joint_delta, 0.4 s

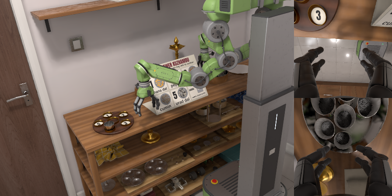R joints -6 11 31 66 126 140 -47, 549 -147 87, -1 0 -100, -100 3 1, 66, tips 18 -41 147, 18 41 147, -18 41 147, -18 -41 147. L joints 59 -20 64 68 60 -148 92, 278 525 121, 0 0 -100, 1 -100 0, 99, tips 18 58 147, 18 -58 147, -18 -58 146, -18 58 146. Torso joints 756. Base. Camera -936 1183 883, 79 -43 -45, -52 -85 -9

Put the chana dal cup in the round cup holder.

R501495517480518476523499t500500500i500500500m500500500r500500500 L500500500499500500500501t500500500i500500500m500500500r500500500 B500500500
